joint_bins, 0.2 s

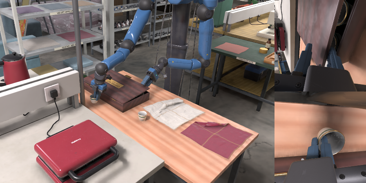R joints 3 43 45 -12 -88 2, 669 -294 66, -1 -21 -98, -9 -97 21, 8. L joints -53 -14 113 -35 -52 -48, 419 -63 104, 79 -29 -54, -51 19 -84, 35. Torso joints 728. Base. Camera 1909 535 927, -80 -35 -48, -42 91 3

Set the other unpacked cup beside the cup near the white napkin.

120 128 142 128 129 124 0 128 128 128 128 128 128 93 128 128 128 128
